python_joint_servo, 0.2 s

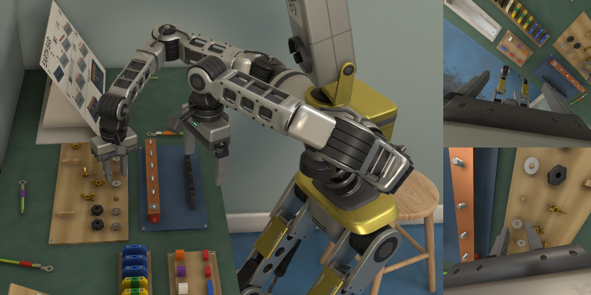R joints 99 64 -108 102 -88 79 -54, 436 -331 41, 1 0 -100, 100 0 1, 34. L joints 131 19 -100 85 -51 97 -114, 401 46 312, 0 0 -100, 0 -100 0, 110. Torso joints 338. Base. Camera 999 986 1152, -46 -67 -58, -84 54 4
right.servo_j([1.731, 1.125, -1.892, 1.772, -1.542, 1.380, -0.937])
right.gripper.move(0.034)
left.servo_j([2.292, 0.325, -1.754, 1.492, -0.898, 1.691, -1.997])
left.gripper.move(0.110)
torso.move(0.338)
base.move(0.000, 0.000, 0.000)

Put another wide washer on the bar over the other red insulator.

right.servo_j([1.705, 1.116, -1.898, 1.765, -1.557, 1.353, -0.932])
